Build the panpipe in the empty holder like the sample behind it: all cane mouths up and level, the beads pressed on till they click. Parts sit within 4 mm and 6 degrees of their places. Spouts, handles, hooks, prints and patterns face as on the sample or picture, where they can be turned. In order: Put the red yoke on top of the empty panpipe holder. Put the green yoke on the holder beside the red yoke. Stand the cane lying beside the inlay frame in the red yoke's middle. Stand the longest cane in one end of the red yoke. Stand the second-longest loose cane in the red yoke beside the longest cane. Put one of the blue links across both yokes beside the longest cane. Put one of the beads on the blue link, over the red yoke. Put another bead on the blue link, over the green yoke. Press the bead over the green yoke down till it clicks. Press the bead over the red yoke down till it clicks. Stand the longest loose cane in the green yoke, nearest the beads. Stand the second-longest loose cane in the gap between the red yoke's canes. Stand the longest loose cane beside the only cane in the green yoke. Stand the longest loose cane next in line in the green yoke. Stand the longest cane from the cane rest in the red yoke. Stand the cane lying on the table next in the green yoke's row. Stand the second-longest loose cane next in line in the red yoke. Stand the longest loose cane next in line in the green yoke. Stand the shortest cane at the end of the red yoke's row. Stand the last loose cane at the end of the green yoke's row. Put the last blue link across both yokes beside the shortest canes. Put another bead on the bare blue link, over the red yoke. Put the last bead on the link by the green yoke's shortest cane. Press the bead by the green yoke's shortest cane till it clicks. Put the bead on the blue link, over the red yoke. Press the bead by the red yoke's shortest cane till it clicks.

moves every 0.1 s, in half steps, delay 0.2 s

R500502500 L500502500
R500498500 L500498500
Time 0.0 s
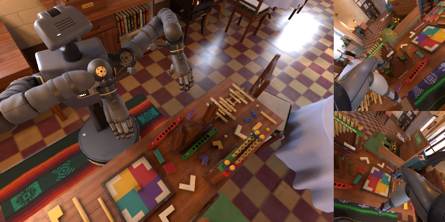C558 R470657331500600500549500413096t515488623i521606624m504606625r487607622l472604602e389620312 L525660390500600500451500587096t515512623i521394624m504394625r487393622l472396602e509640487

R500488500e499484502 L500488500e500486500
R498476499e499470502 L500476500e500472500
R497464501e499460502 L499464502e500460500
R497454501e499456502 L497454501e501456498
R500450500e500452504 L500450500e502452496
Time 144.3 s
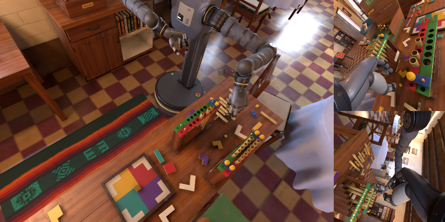C558 R532654434536544418592498539014t515527624i515567625m506543574r490540566l479539560e452634530 L593685367501600499510500600032t515477625i524429625m507429625r490460566l478461560e651655447

L536596479499518502500e508514512
L535596481500516500500e504504506
L533594482500516500500e498484495
L529588485500514500500e491472482
L521576488499510502500e486474478
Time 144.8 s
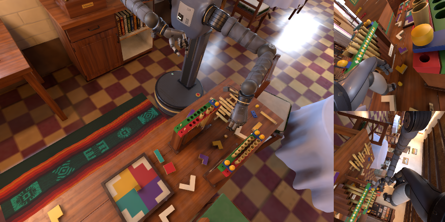C558 R532654434536544418592498539014t515527624i515567625m506543574r490540566l479539560e452634530 L603711361500600500526500597032t515477625i524429625m507429625r490460566l478461560e654657451

L512554492499506502500e487482481
L509534495500504500500e489490486
L504516497
hold
hold
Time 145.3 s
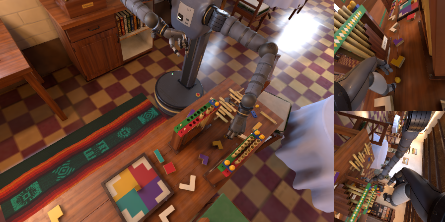C558 R532654434536544418592498539014t515527624i515567625m506543574r490540566l479539560e452634530 L608729358500600500534500594032t515477625i524429625m507429625r490460566l478461560e651652447

hold
L500504500
L498514499
L498528499
L498538499t500494500i500503500m500504500
L498540499t500493500i500504500m500505500
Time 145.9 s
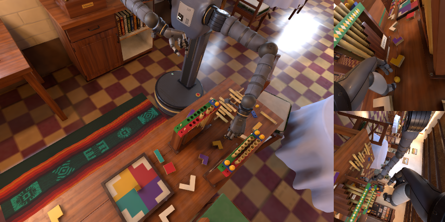C558 R532654434536544418592498539014t515527624i515567625m506543574r490540566l479539560e452634530 L608731358500600500535500594032t515477625i524429625m507429625r490460566l478461560e650651446

L498534499t500493499i500504500m500505500
L497522501t500494499i500504500m500505500
L499512502t500496500i500504500m500505500
L500504500i500504500m500505500
Lt500502500i500504500m499500500
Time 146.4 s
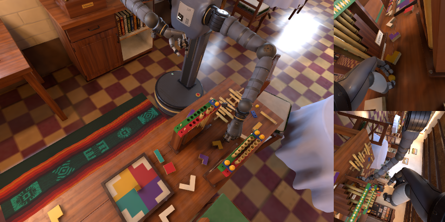C558 R532654434536544418592498539014t515527624i515567625m506543574r490540566l479539560e452634530 L608740358500600500535500594019t515469624i524434625m506435625r490460566l478461560e646650442

Li500502500m500499500
Lt501495499i499500500m500502499r500500499l501500499
Lt501490498i499502499m500505498r500500497l501500497
Lt501492498i499502499m500504499
Lt500496499r500500497l501500497
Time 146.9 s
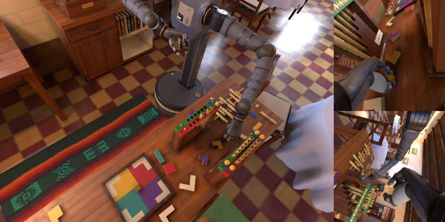C558 R532654434536544418592498539014t515527624i515567625m506543574r490540566l479539560e452634530 L608741358500600500535500594016t515469624i524437625m506438625r490460566l479461560e646650441

Lt500495499i499504499r500500497l500500497
L500498500t500494499m500503499r500500497
L500492500t500493498r500500497l500499498
L500484500t500492498i500505499m500504499r500500497l501499498
L499470502
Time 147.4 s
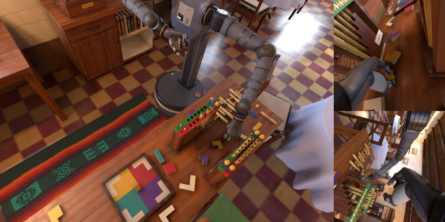C558 R532654434536544418592498539014t515527624i515567625m506543574r490540566l479539560e452634530 L608741358500600500535500594013t515466624i523437625m506440625r490460561l479461555e646650441

L499454502500502500500r499499498l500499498
L496436503500508500500e525498523
L494420504500514500500t501491497e525494523
L489410508500520500500m500504498r500499499l500499499e523500526
L483402512500524500500
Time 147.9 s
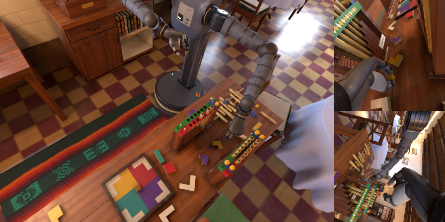C558 R532654434536544418592498539014t515527624i515567625m506543574r490540566l479539560e452634530 L608731358500600500537500593012t515466624i524438625m506440625r490459557l479459552e650651445

L478396514500526500500t501490497i499506498m499505498r500499499
L475398517500528500500r500498499
L468400521502528501500
L465402523502526501500
L462404524500526500500
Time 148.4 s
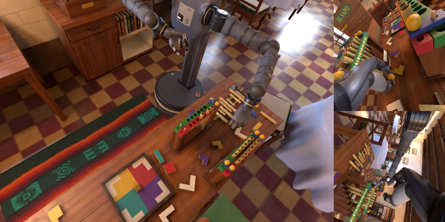C558 R532654434536544418592498539014t515527624i515567625m506543574r490540566l479539560e452634530 L603705361500600499556500583011t515466624i524438625m506441625r490458556l478458551e655651451

L460406525500526500500
L453412529502526501500
L450422532502526501500
L440444538500528500500
L436470543500530500500
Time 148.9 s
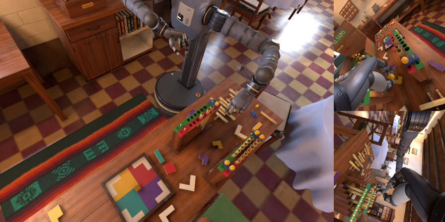C558 R532654434536544418592498539014t515527624i515567625m506543574r490540566l479539560e452634530 L593680368500600500574500567011t515466624i524438625m506441625r490457556l478458551e653649448

L437500541500528500500
L446522536500524500500
L459528527502518501500
L475522517502510501500
L489512508500504500500
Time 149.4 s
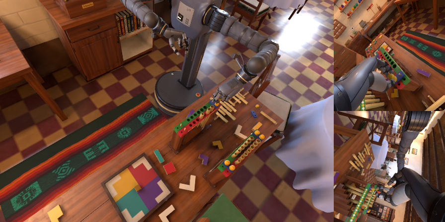C558 R532654434536544418592498539014t515527624i515567625m506543574r490540566l479539560e452634530 L577674378500600499589500546011t515465624i524438625m506441625r490457556l478458551e650648445

hold
hold
hold
L500502500502500501500
L500504500503500504500
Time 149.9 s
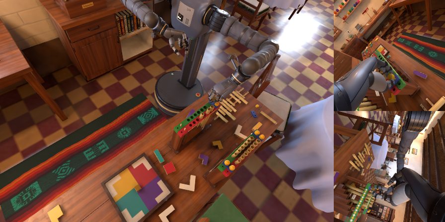C558 R532654434536544418592498539014t515527624i515567625m506543574r490540566l479539560e452634530 L574677381500600500591500542011t515465624i524438625m506441625r490457556l478458551e649648445

L502506501502500505500
L504508500503500508500
L502510501
L500510500
L500508500
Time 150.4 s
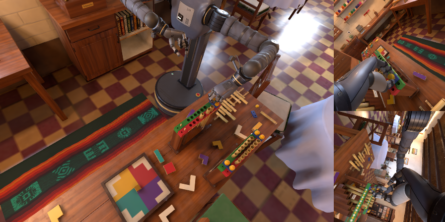C558 R532654434536544418592498539014t515527624i515567625m506543574r490540566l479539560e452634530 L574679381496600502591503542011t515465624i524438625m506441625r490457556l478458551e650648445

L500506500
hold
hold
hold
L500502500t500495499i499503499m500502499
L500504500t501500500i500501500m500501500
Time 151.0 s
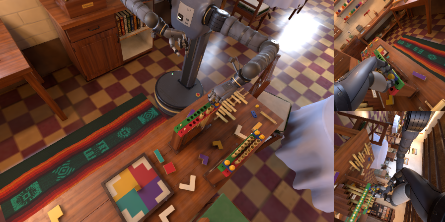C558 R532654434536544418592498539014t515527624i515567625m506543574r490540566l479539560e452634530 L574681381495600502591503542011t515465624i524438625m506441625r490457556l478458551e650648446

Lt500501500i500498500m500498500
Lt500502500i500497500m500497500
Lt500503500i500496500m500496500
L499496502t500504500i500496500m500496500
L499486502t500504500i500499500m500496500r500502504l500501503
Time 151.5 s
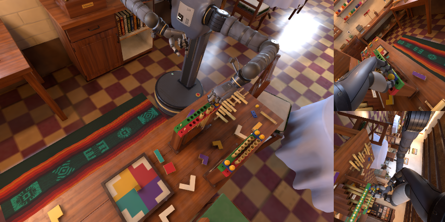C558 R532654434536544418592498539014t515527624i515567625m506543574r490540566l479539560e452634530 L574681381495600502591503542016t515468624i524435625m506438625r490457556l478458551e650648446

L500476500t500503500r500501503
L500474500r500502506l501502506
L500478500m501499500r500500504
L500486500r500500504l500500503
Lr500500502l500500502
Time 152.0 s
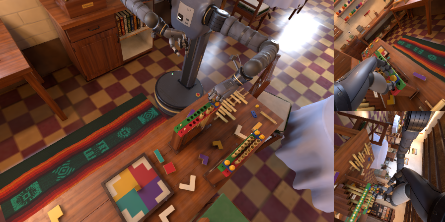C558 R532654434536544418592498539014t515527624i515567625m506543574r490540566l479539560e452634530 L574677381495600502591503542023t515472624i524434625m506434625r490459561l479460556e650648445

Lr500500502l500500502
hold
Lr500501501
L499494502r500501501
L499488502
L500484500
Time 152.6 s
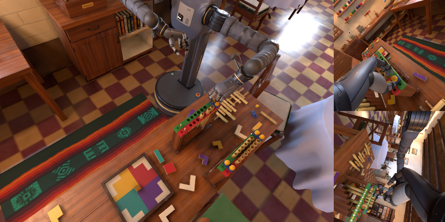C558 R532654434536544418592498539014t515527624i515567625m506543574r490540566l479539560e452634530 L574675381495600502591503542024t515473624i524434625m507433625r490459565l478461559e650648445

L500484500r500500501
hold
hold
hold
Lt505499500i500495501m500499501
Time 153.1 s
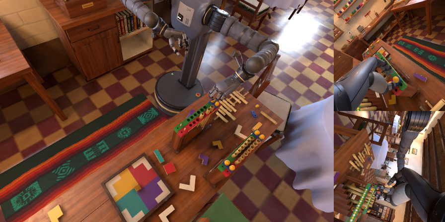C558 R532654434536544418592498539014t515527624i515567625m506543574r490540566l479539560e452634530 L574672381495600502591503542024t515473624i524434625m507433625r490460566l478461559e649648445

Lt528486497i501476501m500487504r500501505l500500501
Lt547467485i502452492m500462504r498493532l499500517
L500498500t544450469i502442480m499433489r494453553l492479540
Lt519443458i501454476m498437479r491408532l483435535
Lt494455464i500473481r494411500l481421507
Lt487475480i500487489r500448481l486444487
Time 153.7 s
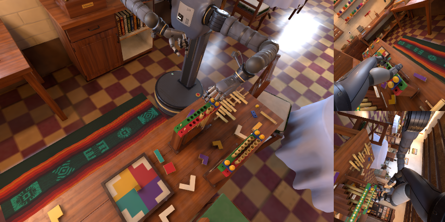C558 R532654434536544418592498539014t515527624i515567625m506543574r490540566l479539560e452634530 L574672381496600502591503542040t568432603i526377614m506378624r485434616l476450592e649648444

Lt491492495i499498499m499498498l496484491
Lt498506505i493522518m499522513r501505504l499498497
Lt495521512i490555529m499569513r502546517l503520511
Lt485534512i493579521m501594479r505587497l512558507
Lt472542502i498564507m502572453r506583458l518572481
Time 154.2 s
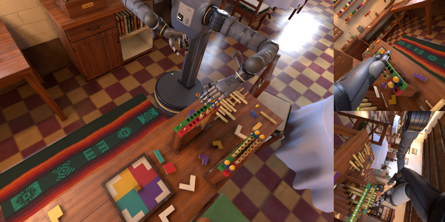C558 R532654434536544418592498539014t515527624i515567625m506543574r490540566l479539560e452634530 L574672381495600502591503542016t557402580i522372612m504369619r483367608l458384592e649648444

Lt472536494m502530456r505546451l514552461
Lt481524495i500513498l509517465
Lt491510496i500503499m501501493l503503486
Lt498502498i500502500r500500494l501500494
L498502499t498502499i500504499m500500499l501500496
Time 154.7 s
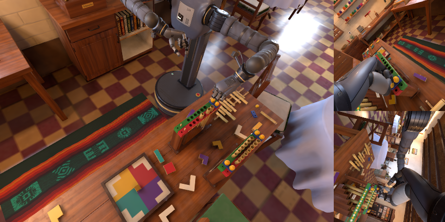C558 R532654434536544418592498539014t515527624i515567625m506543574r490540566l479539560e452634530 L574672381495600502591503542000t524453583i517446626m506456576r490460571l477461564e649648444

L496504498498500495500t498502499l500500497
L496512498497500492500t498502499i500503499
L496520498496500494500
L498528499
L500530500
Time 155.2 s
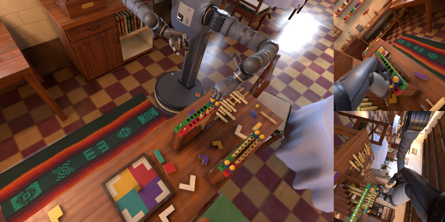C558 R532654434536544418592498539014t515527624i515567625m506543574r490540566l479539560e452634530 L574674380499600501591501542000t521456581i517452625m506457574r490460566l478461560e649647444

L502528501i500501500
L504534502
L506536501i500499500
L507532499
L509520500504500495500
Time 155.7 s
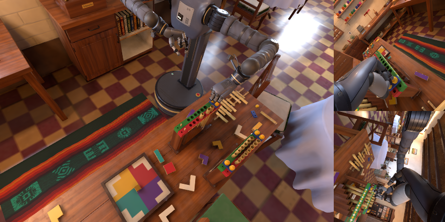C558 R532653435536544418592498539014t515527624i515567625m506543574r490540566l479539560e452634530 L573677380498600498591503542000t521456581i517454624m506457574r490460566l477461560e649647445

L509502500
L511484494
L516470485i499497501
L518472480i500498501
L519492478
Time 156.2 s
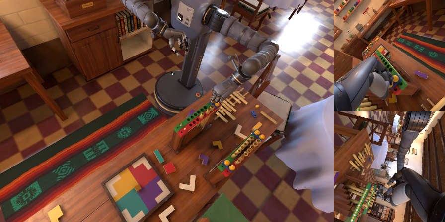C558 R532654434536544418592498539014t515527624i515567625m506543574r490540566l479539560e452635530 L575676379500600500591500542000t521457581i518454624m506457574r490460566l477461560e649647444

L516512481i500499500
L509526491
L504530497
L499530502i500498501
L501532503i499495502
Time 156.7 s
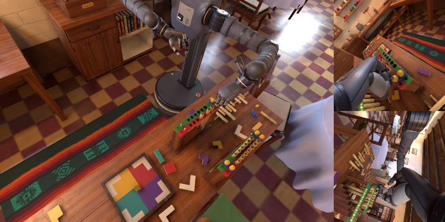C558 R532654434536544418592498539014t515527624i515567625m506543574r490540566l479539560e452634530 L578677375500600500591500542000t521457581i518455624m506457574r490460566l477461560e648647443

L503536499
Li499496501
L504530500i499495502
L504512500i498492503
L504488500i498491503
